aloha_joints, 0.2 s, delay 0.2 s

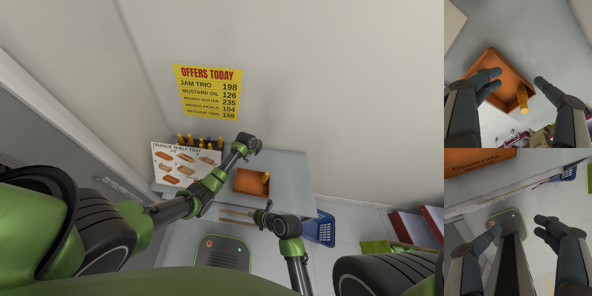R joints -12 -40 137 27 -75 110, 264 -159 161, 15 -15 -98, -25 -96 11, 53, tips 0 -36 145, 12 34 147, -12 34 147. L joints -28 26 73 16 -59 154, 615 -90 168, 5 -2 -100, 64 -77 5, 53, tips 0 36 146, 12 -34 146, -12 -35 146. Torso joints 812. Base. Camera 104 11 948, 57 9 -82, 16 -99 0
[-0.484, 0.445, 1.281, 0.287, -1.030, 2.683, 0.42, 0.000, 0.036, 0.146, 0.012, -0.034, 0.146, -0.012, -0.035, 0.146, -0.215, -0.691, 2.391, 0.466, -1.301, 1.924, 0.42, 0.000, -0.036, 0.145, 0.012, 0.034, 0.147, -0.012, 0.034, 0.147, 0.812, 0.000, 0.000, 0.000]

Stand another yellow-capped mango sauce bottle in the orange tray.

[-0.314, 0.470, 1.232, 0.312, -0.968, 2.620, 0.42, 0.000, 0.036, 0.146, 0.012, -0.035, 0.146, -0.012, -0.035, 0.146, -0.215, -0.692, 2.391, 0.465, -1.301, 1.925, 0.43, 0.000, -0.036, 0.145, 0.012, 0.034, 0.147, -0.012, 0.034, 0.147, 0.812, 0.000, 0.000, 0.000]
